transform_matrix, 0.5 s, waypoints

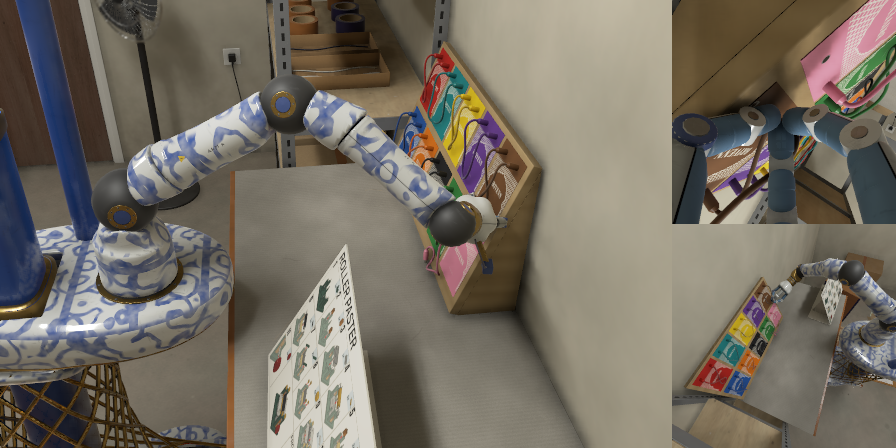R 740 18 219, 48 73 -49, -86 51 -7, 0, tips 0 -11 145, 6 4 145, -6 1 144. Base. Camera 328 -1026 963, 10 81 -57, 99 -12 -1
matrix: -0.199 -0.856 0.478 0.740 -0.450 0.513 0.731 0.018 -0.870 -0.069 -0.487 0.219; gripper: 0.000; thumb: 0.000 -0.011 0.145; index: 0.006 0.004 0.145; middle: -0.006 0.001 0.144
base: 0.000 0.000 0.000

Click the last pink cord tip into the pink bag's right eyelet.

matrix: -0.272 -0.857 0.437 0.734 -0.428 0.515 0.743 0.016 -0.862 0.015 -0.507 0.192; gripper: 0.016; thumb: 0.000 -0.034 0.150; index: 0.006 0.005 0.144; middle: -0.006 0.005 0.144
